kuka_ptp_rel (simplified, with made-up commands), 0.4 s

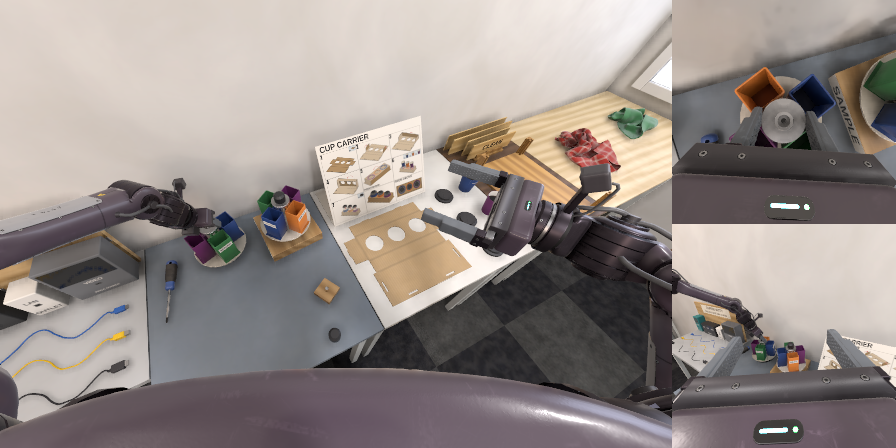R joints -18 31 40 140 -65 20 -124, 401 -175 495, 55 83 -7, 83 -55 4, 110. L joints 74 60 -104 79 -36 -12 -70, 590 399 143, 44 3 -90, 7 -100 0, 56. Torso joints 870. Base. Camera 127 0 791, 58 -1 -81, -1 -100 0

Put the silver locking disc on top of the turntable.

L: GRIP(72.8)
